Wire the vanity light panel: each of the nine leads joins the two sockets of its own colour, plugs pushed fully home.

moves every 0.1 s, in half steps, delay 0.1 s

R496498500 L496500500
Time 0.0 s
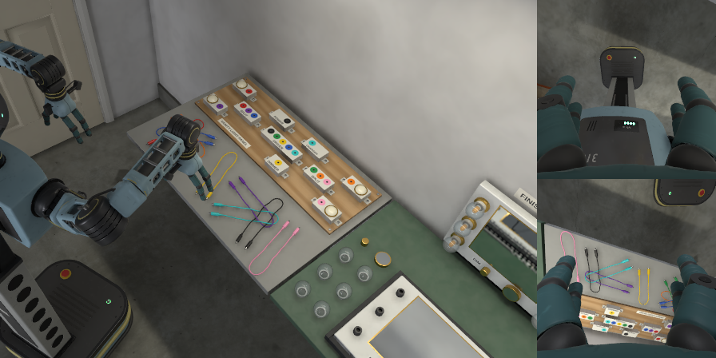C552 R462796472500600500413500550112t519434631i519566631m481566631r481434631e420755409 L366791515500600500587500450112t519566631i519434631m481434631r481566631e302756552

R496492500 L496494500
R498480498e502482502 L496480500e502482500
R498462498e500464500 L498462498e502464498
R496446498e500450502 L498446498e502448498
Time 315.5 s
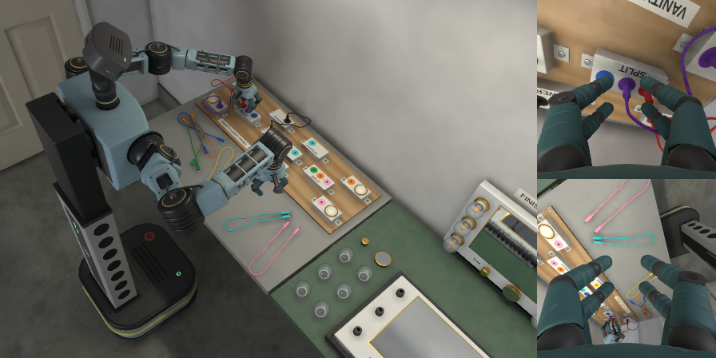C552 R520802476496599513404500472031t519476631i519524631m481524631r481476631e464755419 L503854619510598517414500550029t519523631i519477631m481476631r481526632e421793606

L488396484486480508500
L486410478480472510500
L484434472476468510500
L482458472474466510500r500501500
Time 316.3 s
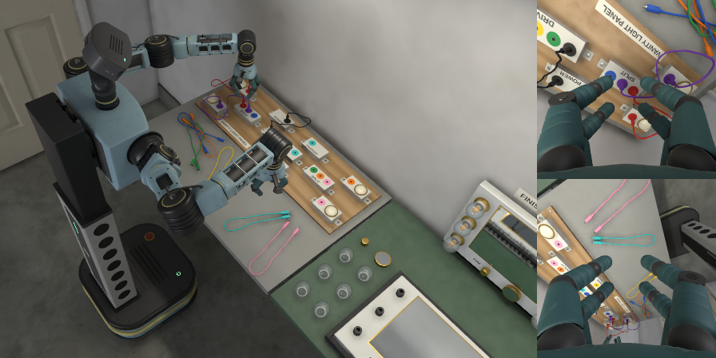C552 R520802476496599513404500472031t519476631i519524631m481524631r481476631e464755419 L499831612499600495402500522029t519523631i519477631m481477631r481523631e424783603

L480486474470464502500
L480486476470464500500e476510536
L480488478472464498500e470514542
Re502502500 L482488478472464498500e465518544
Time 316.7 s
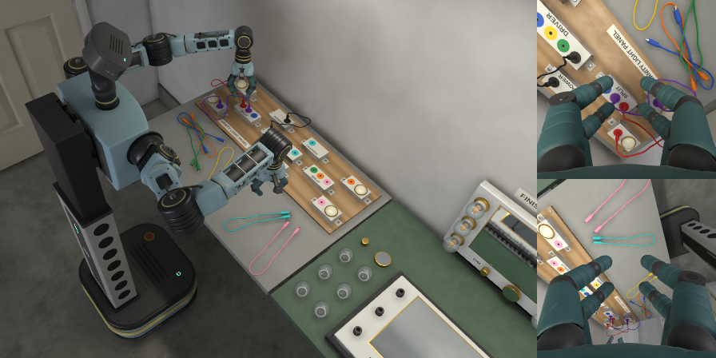C552 R520802476496599513404500472031t519476631i519524631m481524631r481476631e464755419 L496829607501597476400500498029t519523631i519477631m481477631r481523631e419785609

L482488478472464496500
L484488478472464494500
L486488478474462494500
L486490478474462492500
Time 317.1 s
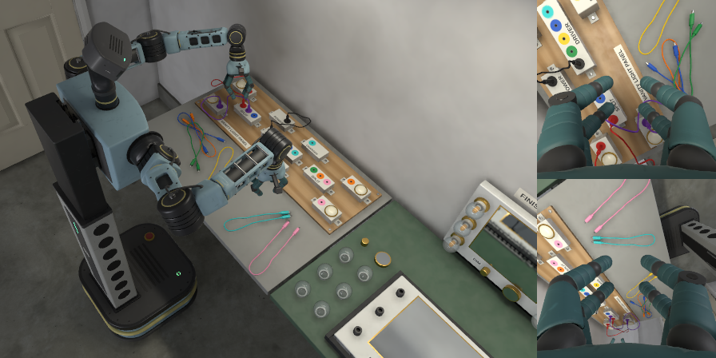C552 R520802476496599513404500472031t519476631i519524631m481524631r481476631e464755419 L494827603509593463402501479029t519523631i519477631m481477631r481523631e414788615

L486490478476462492500
L488490478476462490500
L488490478478462488500
L490490478478462486500
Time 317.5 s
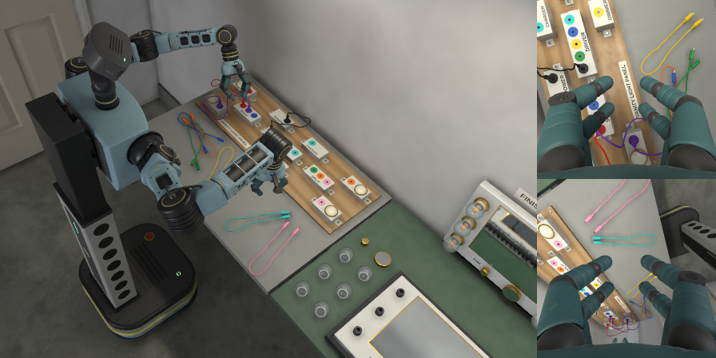C552 R520802476496599513404500472031t519476631i519524631m481524631r481476631e464755419 L493825598524585453411500454029t519523631i519477631m481477631r481523631e403796623

L488492480480462486500
L488492480480462486500
L486492480480460484500e440526523
L486492478482460482500e440522521
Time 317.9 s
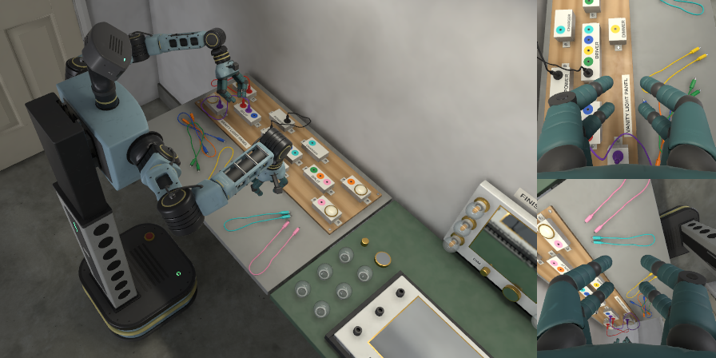C552 R520802476496599513404500472031t519476631i519524631m481524631r481476631e465756419 L492824595540578452422501437029t519523631i519477631m481477631r481523631e396800626

L486492476484462482500
L486492476484462482500
L486492476484462480500
L486492476486462480500
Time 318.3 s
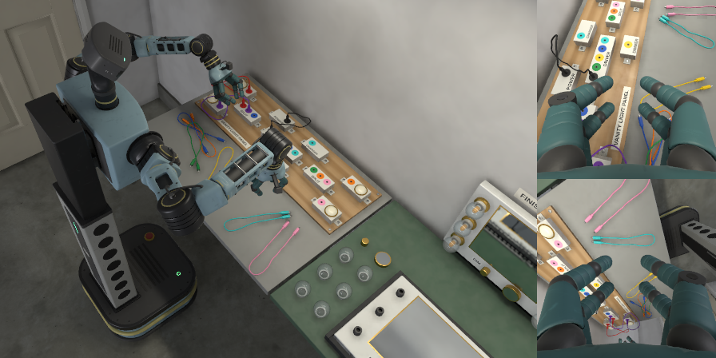C552 R520802476496599513404500472031t519476631i519524631m481524631r481476631e465756419 L491822591559568456440501420029t519523631i519477631m481477631r481523631e385804630

L484492476488462478500
L484494474490462478500
L484494474490464478500
L486494476492468480500
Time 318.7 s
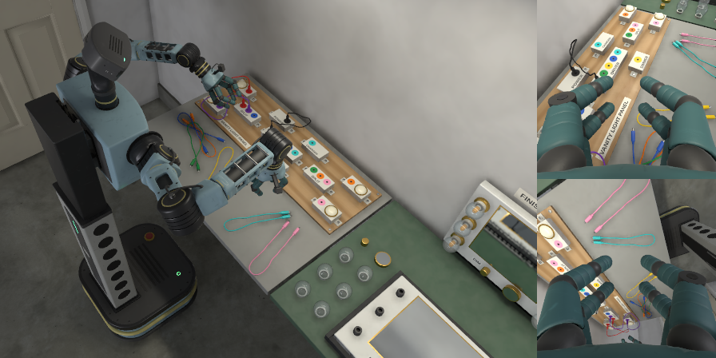C552 R520802476496599513404500472031t519476631i519524631m481524631r481476631e465756419 L489821588575557468460501408029t519523631i519477631m481477631r481523631e377807631

L488494480494472482500
L492494486496480488500
L494496492498486492500
hold
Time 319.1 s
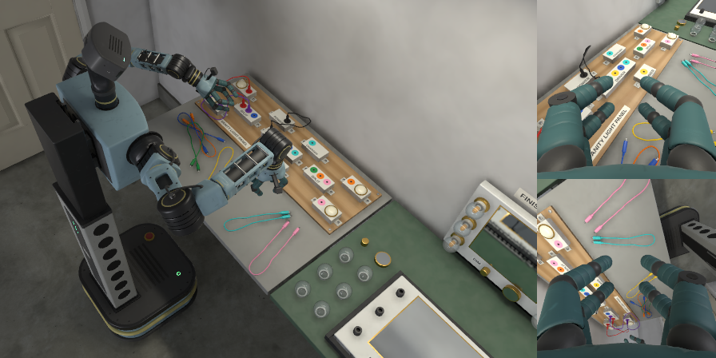C552 R520802476496599513404500472031t519476631i519524631m481524631r481476631e465756419 L487820584586547480477500403029t519523631i519477631m481477631r481523631e374813629

hold
L498498500
hold
hold
B500498500
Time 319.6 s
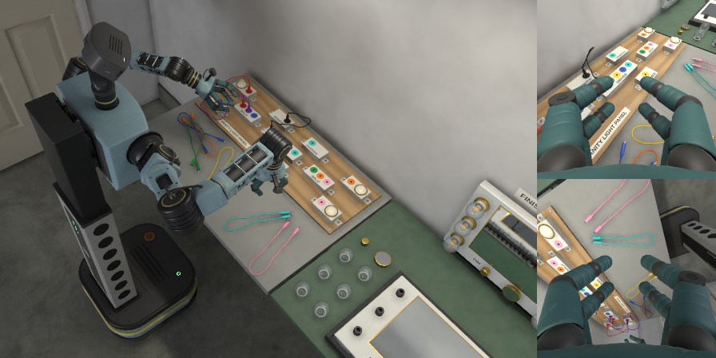C552 R520802476496599513404500472031t519476631i519524631m481524631r481476631e465756419 L487819584587546482479500402029t519523631i519477631m481477631r481523631e374814628

B499492500
B497483500
B495474500
B493465499
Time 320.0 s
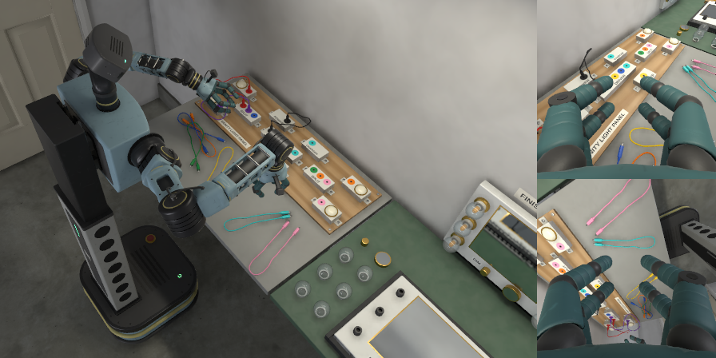C552 R521801473496599512404500472031t519476631i519524631m481524631r481476631e466756416 L489820581587546482479500402029t519523631i519477631m481477631r481523631e376814626

B492457499
B491451500
B491446500
B490441499
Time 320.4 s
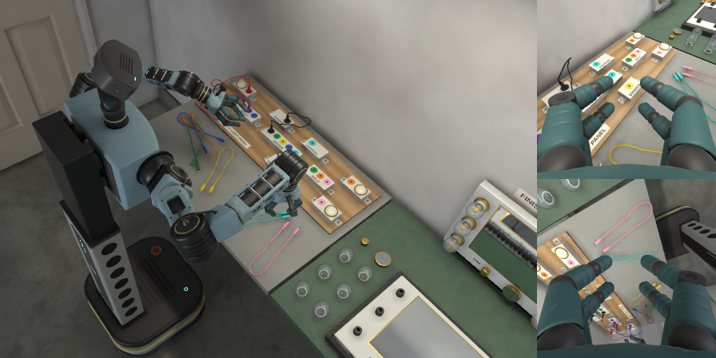C552 R533801453496599513404500472031t519476631i519524631m481524631r481476631e478756395 L500819560587546482479500402029t519523631i519477631m481477631r481523631e388814605

B489438499
B489437499
B489437499
B489437499
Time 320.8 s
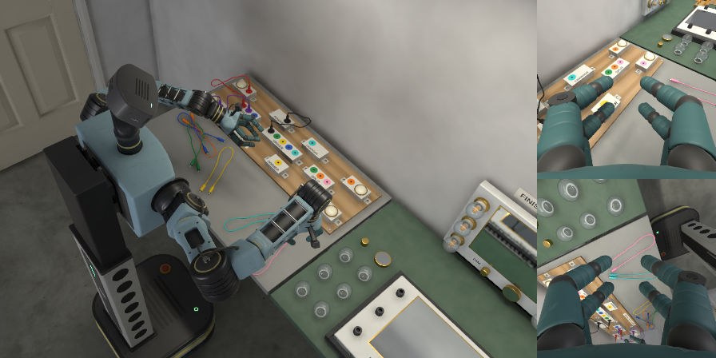C552 R545802432496599513404500472031t519476631i519524631m481524631r481476631e488756378 L513819539587546481479500402029t519523631i519477631m481477631r481523631e398814588

B489440500
B490444500
B491449499
B492454499
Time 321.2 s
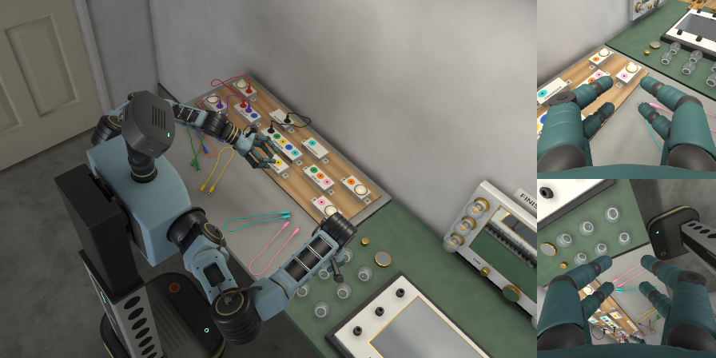C552 R557802409496599513404500472031t519476631i519524631m481524631r481476631e501756355 L526819517587546481479500402029t519523631i519477631m481477631r481523631e411814565

B493462500
B494470500
B496479500
B498487500
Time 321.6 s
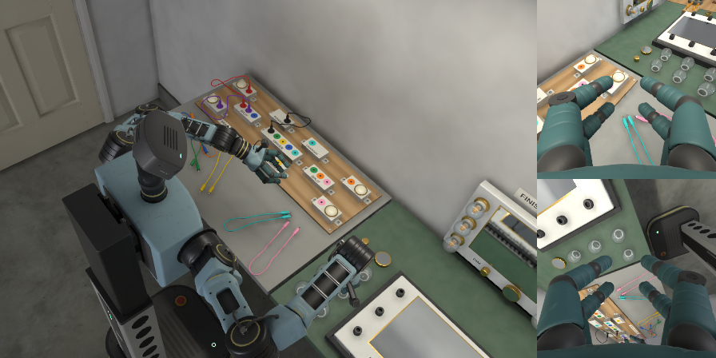C552 R565802395496599513404500472031t519476631i519524631m481524631r481476631e509755340 L533819503587546481479500402029t519523631i519477631m481477631r481523631e419814550

hold
hold
hold
hold
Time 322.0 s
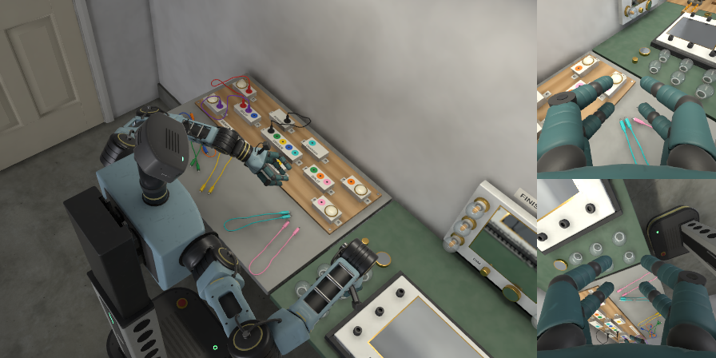C552 R566802394496599513404500472031t519476631i519524631m481524631r481476631e511755337 L534820502587546481479500402029t519523631i519477631m481477631r481523631e421814547

L498498496
hold
hold
hold
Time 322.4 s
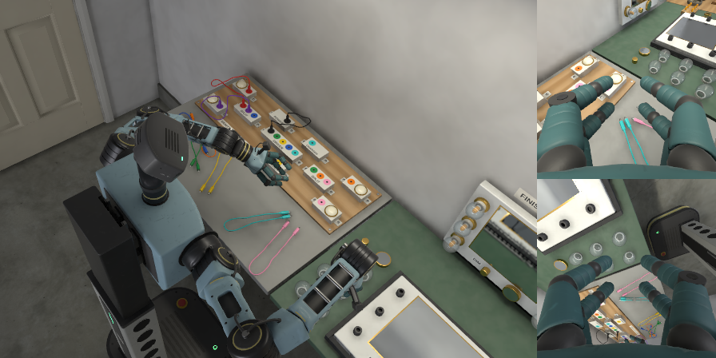C552 R566802394496599513404500472031t519476631i519524631m481524631r481476631e511756337 L534819502587546481479500402029t519523631i519477631m481477631r481523631e421814547

L496510502500496498500t500496500i500504500m500504500r500497500
L496526500500492496500t500495500i500505500m500505500r500496500
L494548500498486492500r500496500
L492568500498480490500t500497499i500505498m500505498r500496499
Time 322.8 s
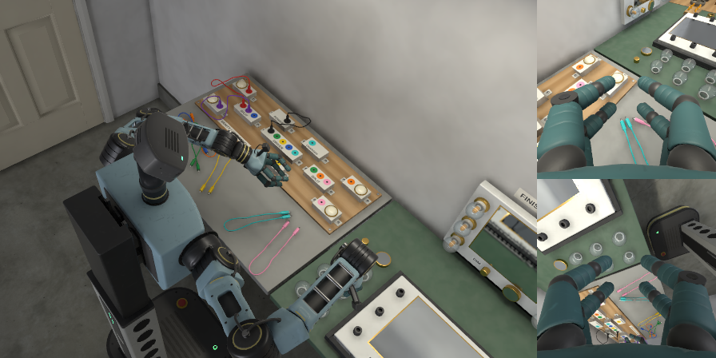C552 R566802394496599513404500472031t519476631i519524631m481524631r481476631e511756337 L534823502588545485483500402021t519519631i519481631m481481631r481520631e420817546

L490580500498476486500t500492498i500512496m500512496r500488497
L490586500498474486500t500500501i500501500m500501500r500499500
L490588500500474486500t500502501i500498501m500498501r500501501e465574442
L492588500500474486500t500504501e467572434
